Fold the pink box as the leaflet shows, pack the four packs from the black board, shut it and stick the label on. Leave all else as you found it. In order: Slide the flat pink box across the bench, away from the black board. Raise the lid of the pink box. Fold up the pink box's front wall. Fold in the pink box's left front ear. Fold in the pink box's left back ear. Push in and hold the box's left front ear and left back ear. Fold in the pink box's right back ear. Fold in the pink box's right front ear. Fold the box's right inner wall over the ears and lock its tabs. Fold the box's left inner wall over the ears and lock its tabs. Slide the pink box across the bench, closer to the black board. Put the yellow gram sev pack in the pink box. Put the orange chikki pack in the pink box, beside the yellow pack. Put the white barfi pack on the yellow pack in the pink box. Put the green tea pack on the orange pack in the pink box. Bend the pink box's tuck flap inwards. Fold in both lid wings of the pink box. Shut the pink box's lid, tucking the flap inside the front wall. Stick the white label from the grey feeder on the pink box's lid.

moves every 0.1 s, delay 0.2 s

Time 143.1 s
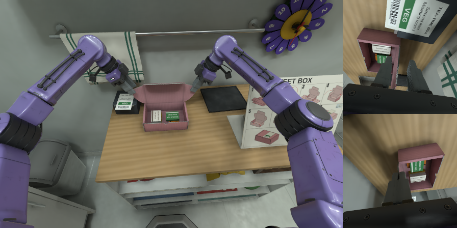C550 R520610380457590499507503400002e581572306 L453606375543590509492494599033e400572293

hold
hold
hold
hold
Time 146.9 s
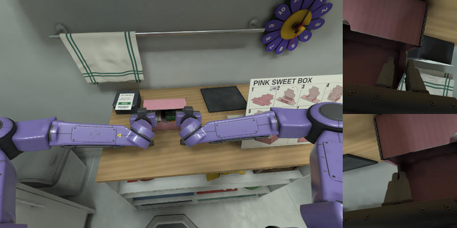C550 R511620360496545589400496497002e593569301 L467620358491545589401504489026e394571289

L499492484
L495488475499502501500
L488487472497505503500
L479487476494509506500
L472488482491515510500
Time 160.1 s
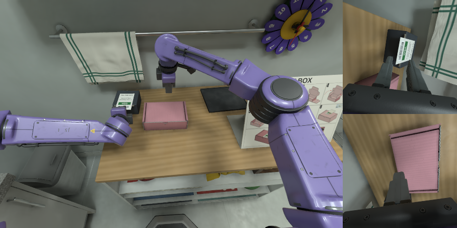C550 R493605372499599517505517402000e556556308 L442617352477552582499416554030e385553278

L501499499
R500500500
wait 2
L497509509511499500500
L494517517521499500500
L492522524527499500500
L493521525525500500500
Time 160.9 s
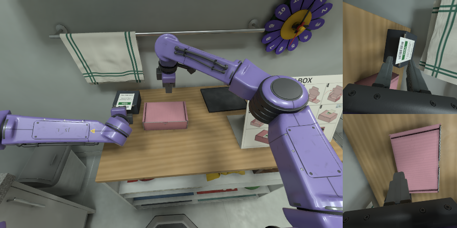C550 R493605373499599517505517402000e556556308 L442617353477551583499415552030e385553278

L494515524518500500500
L495511522
L495507521
L495505520
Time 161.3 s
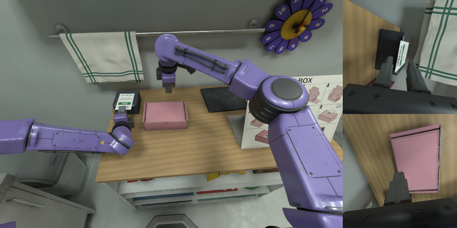C550 R493605372499599517505517402000e556556308 L440624360475528593499404529030e388562283

L497503515
L498502508500500500470
hold
hold
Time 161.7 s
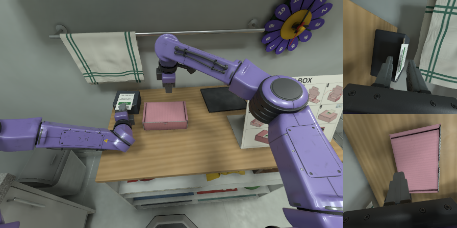C550 R493605373499599517505517402000e556556308 L438626366475524594499403525030e390563286

hold
hold
hold
hold
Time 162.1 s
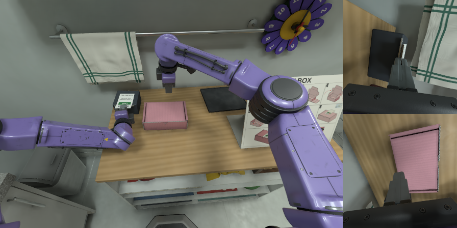C550 R493605373499599517505517402000e556556308 L438625368475523594499403523000e391563286

L500497499e495498496
L500489499
L500479500496500500500
L500470500496500500500
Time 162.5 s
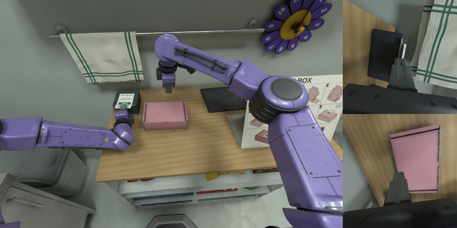C550 R493605373499599517505517402000e556556308 L438625368475523594499403523000e391563286

L502464499495500500500
L506462498494500500500
L516465495494500500500
L529470492495500500500
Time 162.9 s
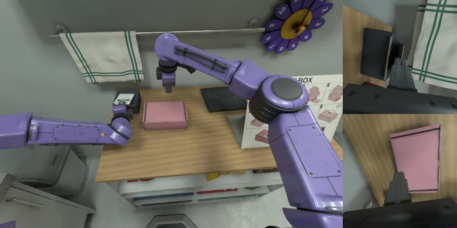C550 R493605373499599517505517402000e556556308 L438617367475527593499404527000e389558283

L546480486497499500500e525490517
L559488482e539497527
L569496479501498500500e551505534
L575501479502498500500e559507535
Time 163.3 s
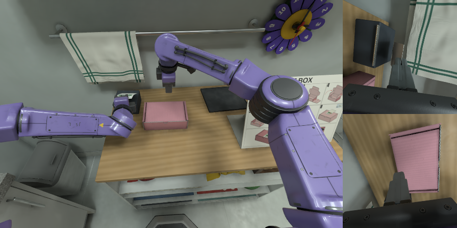C550 R493605373499599517505517402000e556556308 L445607365475532591499406533000e391551283

L578504482503498500500e568513534
L579507485503499500500e572515529
L580510489503499500500e575519524
L576511492e573521517
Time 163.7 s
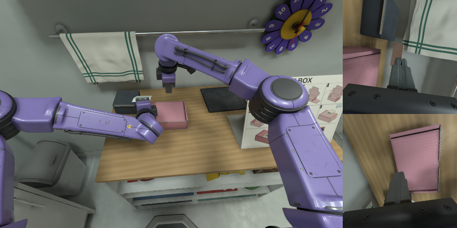C550 R493605373499599517505517402000e556556308 L467607359473531591498405532000e408553294

L557508495502500500500
L533505497
hold
hold
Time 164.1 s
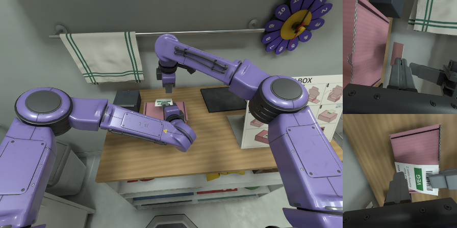C550 R493605373499599517505517402000e556556308 L490610357472528592498404529000e430559300

hold
hold
L501509502
L501518503
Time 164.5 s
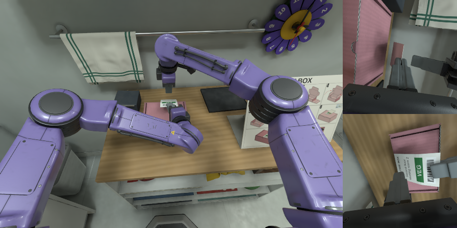C550 R493605373499599517505517402000e556556308 L494610357472528592498404528000e433560301

L500524502
L500523500
L500521497
L501519494e505512501
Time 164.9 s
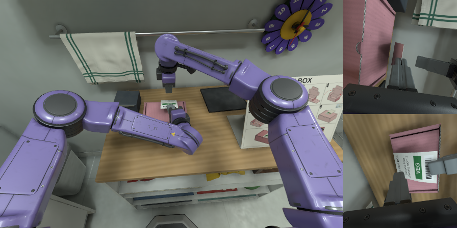C550 R493605373499599517505517402000e556556308 L494613357472528592498404528000e434562301

L501518493e504513501
L500518493
L500518495
L500518496
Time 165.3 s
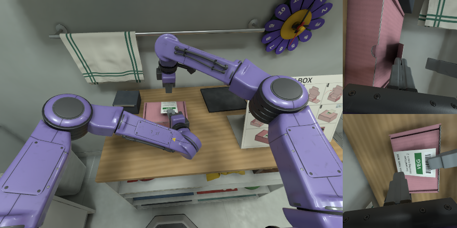C550 R493605373499599517505517402000e556556308 L494620356472528592498404528000e436565301

L500513497
hold
hold
hold
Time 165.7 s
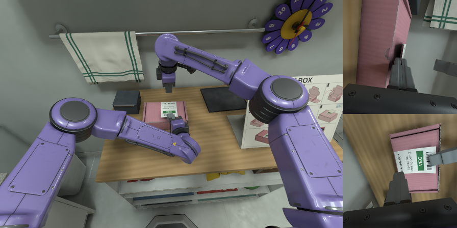C550 R493605373499599517505517402000e556556308 L494626355472528592498404528000e437568302

R500515497
R500530495
R500544492e510520504
R500547492
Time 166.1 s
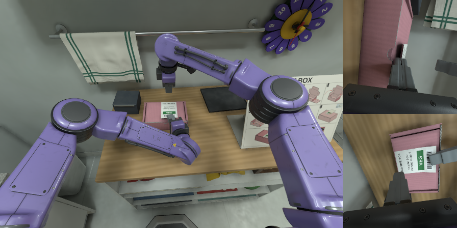C550 R493605373499599517505517402000e556556308 L494626354472527592498404528000e437568302

R500545493
R499541494
R500535496
R500527498
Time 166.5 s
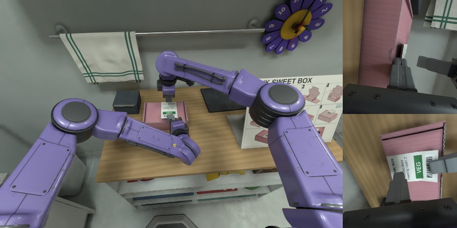C550 R493620370499599517505517402000e559562309 L494627354472527592498404528000e437568302

R500517499
hold
R500508500
hold
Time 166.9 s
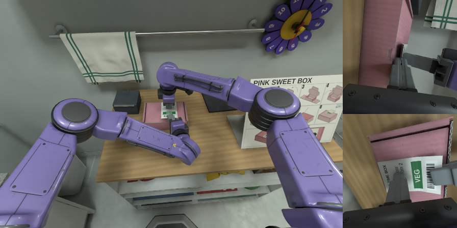C550 R493628369499599517505517402000e559565310 L494627354472527592498404528000e437568302

hold
L500499500500499500510
L500497499
L500499494
L501500489e499502500
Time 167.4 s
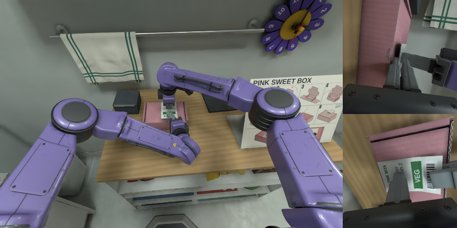C550 R493628370499598517505517402000e559565310 L494626355472527592498404527009e437568302

L500499483e498501500
L498499481e496501500
L492495482e491496500
R500507500 L484491485498500500504e482492500
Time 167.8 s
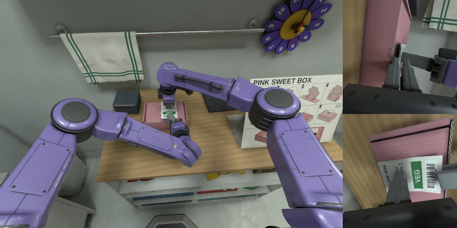C550 R493628370499598517505518402000e559565310 L494625352472527592498404528010e437568302

R500501498e501501500 L472485491495501499500e466484498
R500495495498500499500 L461481498491502498512e450477494
R500492488496500499500 L452477506485504496500e432470486
R501491480493500499512 L447474511478506495512e417465475
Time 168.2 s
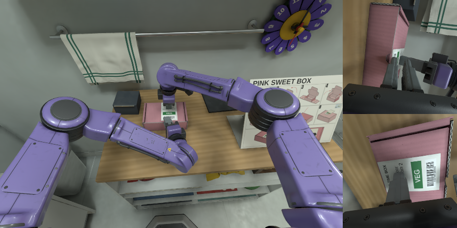C550 R493628369499598517505517402000e559565310 L489623347472530591498405530026e432567302

R501493474491500500500 L443471514473508493500e412470464
R501498472490500500513 L442470515470509492512e413477455
R501505477491500500500 L442469516469509492500e421486451
R501510484 L446471516471509492500
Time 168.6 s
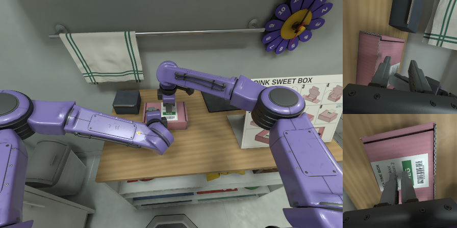C550 R493626364500599512505512401012e561564309 L475616349478548585496412548038e410557295

R501513491496500499500 L461478512479507493500
R500512496 L478487507488505496500
R500509498
hold
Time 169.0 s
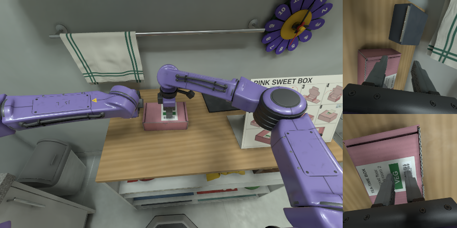C550 R493628358500600504505504400024e563564309 L457606354492575566494433574050e388553281

hold
hold
hold
hold
hold
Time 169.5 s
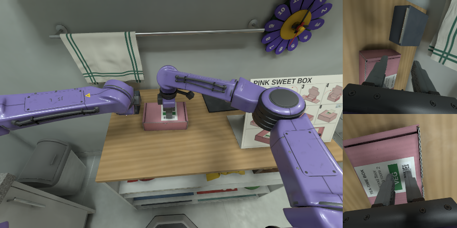C550 R493629358500600504505504400024e562565309 L456606354493576565495435576050e386553279

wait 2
R504497499
R508488498500500500514
R517477497
R525468496500500500515e525483495 L500500500
R535463493e534482492
R542461492499500500516e540483489
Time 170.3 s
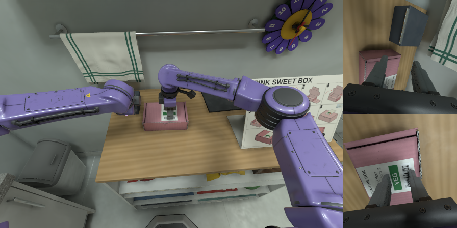C550 R495626357500600504505504400038e565563309 L456606354493576564495435576050e386553279

R548460491e544483486
R548462491
R537472493
hold
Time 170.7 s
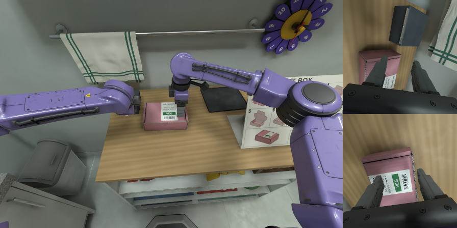C550 R505616356500600504505504400069e576558306 L455606354493576565495435576050e386553279

R508494498
hold
hold
hold
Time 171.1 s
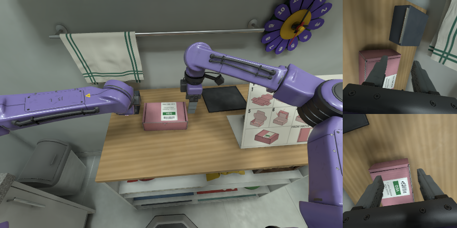C550 R516608354500600503505503400069e583554303 L455606354493576565495435576050e386553279

hold
hold
hold
hold
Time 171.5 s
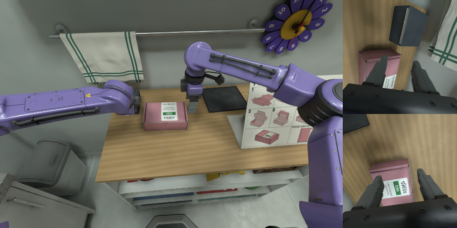C550 R516608354500600503505503400069e584554303 L455606354493576565495435576050e386553279

hold
hold
hold
hold
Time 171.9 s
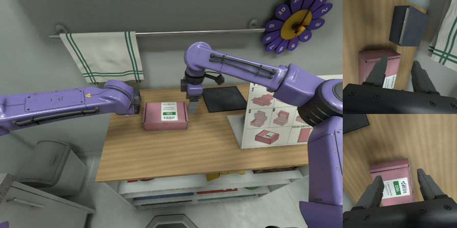C550 R516608354500600503505503400069e584554303 L455606354493576565495435576050e386553279

hold
hold
hold
hold
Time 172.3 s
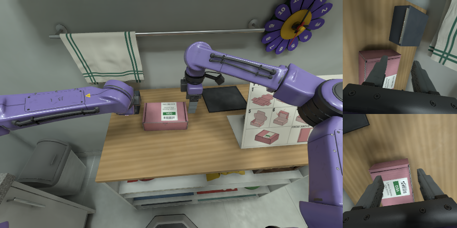C550 R516608354500600503505503400069e584554303 L455606354493576565495435576050e386553279

done
